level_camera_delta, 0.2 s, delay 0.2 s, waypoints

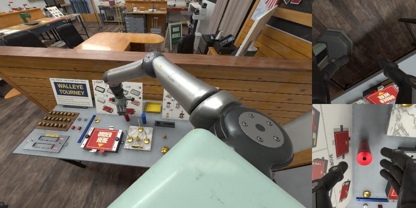R -241 636 499, 0 100 -1, 6 -1 -100, 59, tips 0 -39 145, 23 38 147, 0 37 147, -23 38 147. L -556 558 -64, 0 100 0, -66 0 75, 56, tips 0 37 145, 23 -95 136, 0 -36 147, -23 -95 136. Base. Camera 781, 0 75 66, 100 0 0

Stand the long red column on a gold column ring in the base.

R497503500501499500501t500500500i500500500m500501500r500500499 L502499500500500500501t500500500i500496496m500501500r500496496 B500500500
